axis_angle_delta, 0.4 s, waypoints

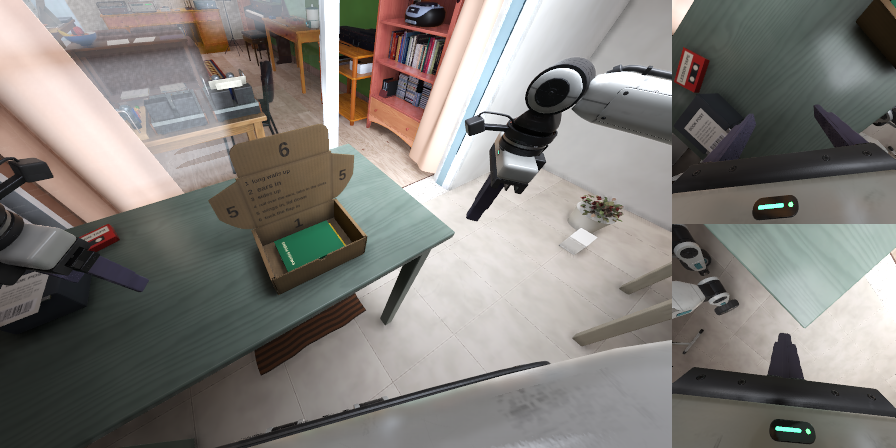R 428 -397 931, 0 0 -100, 82 -57 0, 0. L 421 349 930, 19 2 -98, -32 -94 -8, 109. Base. Head -12 49. Camera 147 -16 1299, 65 -14 -75, -21 -98 0

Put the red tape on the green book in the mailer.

right position: 0.0 0.0 0.0; rotation: -1.00 0.05 0.03 0.1; gripper: 0.0
left position: 3.4 9.7 0.1; rotation: -0.04 -0.19 0.98 13.9
base: 0.0 0.0 0.0
head: -0.1 0.0
